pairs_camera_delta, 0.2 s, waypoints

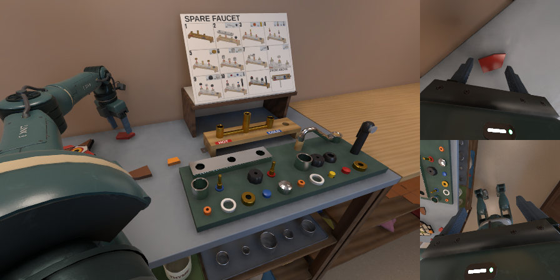R 259 9 134, 0 82 57, 71 40 -58, 110. L -349 -48 762, 7 75 65, 87 27 -40, 71. Base. Head 45 34. Camera 435, 0 -82 -57

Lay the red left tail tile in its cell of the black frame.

R: position x=+0 y=+0 z=+0 | L: position x=+3 y=+1 z=+4 rotation rx=+0.1 ry=+0.0 rz=-0.1 grip=+1 | base forward=-1 left=+0 turn_left=+0.0
